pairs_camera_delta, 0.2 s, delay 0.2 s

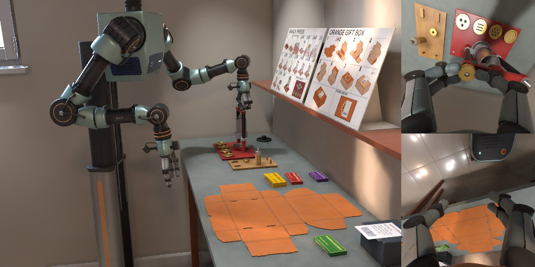R -103 158 1473, 18 96 23, 13 -26 96, 74, tips 0 -46 145, 12 45 147, -12 45 147. L 213 -120 2069, 4 97 25, -33 -22 92, 21, tips 0 19 129, 12 -19 131, -12 -19 130. Base. Camera 645, -4 -97 -25

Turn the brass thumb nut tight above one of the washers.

R: position x=+0 y=+0 z=+0 rotation rx=+0.0 ry=+0.0 rz=-0.1 grip=+1 thumb thumb_x=+0 thumb_y=+0 thumb_z=+0 index index_x=+0 index_y=+0 index_z=+0 middle middle_x=+0 middle_y=+0 middle_z=+0 | L: position x=+1 y=+0 z=-1 rotation rx=+2.3 ry=+50.5 rz=+13.0 grip=-15 thumb thumb_x=+0 thumb_y=-9 thumb_z=-4 index index_x=+0 index_y=+9 index_z=-4 middle middle_x=+0 middle_y=+7 middle_z=-3 | base forward=+0 left=+0 turn_left=+0.0
